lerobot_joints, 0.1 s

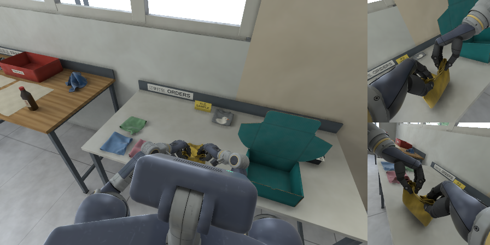R joints -4 26 2 98 39 -78 -17, 535 -38 134, 11 45 -88, 81 47 35, 3, tips 15 40 123, 21 58 125, 4 57 125, -13 53 122, -28 55 109. L joints 44 45 -68 98 58 -52 8, 534 32 133, 11 -46 -88, -81 47 -34, 1, tips 16 -39 123, 21 -54 124, 4 -56 124, -12 -52 122, -28 -54 109. Torso joints 546. Base. Camera -97 -1 923, 75 7 -66, 13 -99 4
{"right_j1.pos": -3.8, "right_j2.pos": 26.0, "right_j3.pos": 1.9, "right_j4.pos": 98.0, "right_j5.pos": 39.2, "right_j6.pos": -77.7, "right_j7.pos": -16.7, "right_grip.pos": 3, "right_thumb_x.pos": 15.2, "right_thumb_y.pos": 39.8, "right_thumb_z.pos": 122.9, "right_index_x.pos": 21.1, "right_index_y.pos": 57.7, "right_index_z.pos": 124.6, "right_middle_x.pos": 3.7, "right_middle_y.pos": 57.2, "right_middle_z.pos": 124.7, "right_ring_x.pos": -12.5, "right_ring_y.pos": 53.3, "right_ring_z.pos": 121.8, "right_little_x.pos": -27.5, "right_little_y.pos": 55.3, "right_little_z.pos": 109.5, "left_j1.pos": 43.6, "left_j2.pos": 45.5, "left_j3.pos": -68.3, "left_j4.pos": 97.9, "left_j5.pos": 58.3, "left_j6.pos": -52.2, "left_j7.pos": 7.8, "left_grip.pos": 1, "left_thumb_x.pos": 15.7, "left_thumb_y.pos": -38.8, "left_thumb_z.pos": 122.6, "left_index_x.pos": 21.4, "left_index_y.pos": -54.3, "left_index_z.pos": 124.3, "left_middle_x.pos": 3.7, "left_middle_y.pos": -55.5, "left_middle_z.pos": 124.2, "left_ring_x.pos": -12.2, "left_ring_y.pos": -52.0, "left_ring_z.pos": 121.5, "left_little_x.pos": -27.8, "left_little_y.pos": -53.9, "left_little_z.pos": 109.1, "t1.pos": 545.8, "forward.pos": 0.0, "left.pos": 0.0, "turn_left.pos": 0.0}

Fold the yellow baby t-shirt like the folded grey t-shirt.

{"right_j1.pos": -3.8, "right_j2.pos": 26.0, "right_j3.pos": 1.9, "right_j4.pos": 98.2, "right_j5.pos": 39.2, "right_j6.pos": -77.8, "right_j7.pos": -16.6, "right_grip.pos": 0, "right_thumb_x.pos": 15.4, "right_thumb_y.pos": 43.8, "right_thumb_z.pos": 121.7, "right_index_x.pos": 20.9, "right_index_y.pos": 55.2, "right_index_z.pos": 123.7, "right_middle_x.pos": 3.9, "right_middle_y.pos": 56.7, "right_middle_z.pos": 124.7, "right_ring_x.pos": -12.5, "right_ring_y.pos": 53.2, "right_ring_z.pos": 121.8, "right_little_x.pos": -27.6, "right_little_y.pos": 55.3, "right_little_z.pos": 109.5, "left_j1.pos": 43.7, "left_j2.pos": 45.5, "left_j3.pos": -68.3, "left_j4.pos": 98.1, "left_j5.pos": 58.3, "left_j6.pos": -52.3, "left_j7.pos": 7.9, "left_grip.pos": 0, "left_thumb_x.pos": 15.8, "left_thumb_y.pos": -41.3, "left_thumb_z.pos": 121.8, "left_index_x.pos": 21.1, "left_index_y.pos": -52.0, "left_index_z.pos": 123.4, "left_middle_x.pos": 3.7, "left_middle_y.pos": -55.4, "left_middle_z.pos": 124.2, "left_ring_x.pos": -12.2, "left_ring_y.pos": -52.3, "left_ring_z.pos": 121.5, "left_little_x.pos": -27.9, "left_little_y.pos": -54.3, "left_little_z.pos": 109.1, "t1.pos": 545.8, "forward.pos": 40.8, "left.pos": 0.7, "turn_left.pos": 0.0}
